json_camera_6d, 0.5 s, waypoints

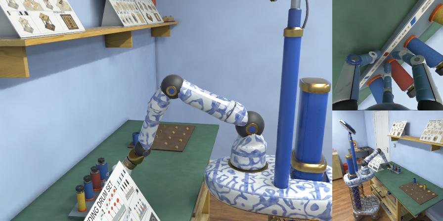R -266 351 1474, -66 74 17, -75 -62 -23, 27, tips 0 -25 147, 17 10 146, -17 10 146. Base. Camera 772, -3 -96 -28
{"arm": {"position": [-0.266, 0.351, 1.474], "rotation": [0.063, 0.276, -0.959, -0.752, -0.619, -0.227], "gripper": 0.027, "thumb": [0.000, -0.025, 0.147], "index": [0.017, 0.010, 0.146], "middle": [-0.017, 0.010, 0.146]}, "base": [0.000, 0.000, 0.000]}

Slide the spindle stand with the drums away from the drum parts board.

{"arm": {"position": [-0.331, 0.355, 1.465], "rotation": [0.068, 0.272, -0.960, -0.725, -0.647, -0.235], "gripper": 0.011, "thumb": [0.000, -0.001, 0.139], "index": [0.017, 0.011, 0.146], "middle": [-0.017, 0.010, 0.146]}, "base": [0.000, 0.000, 0.000]}
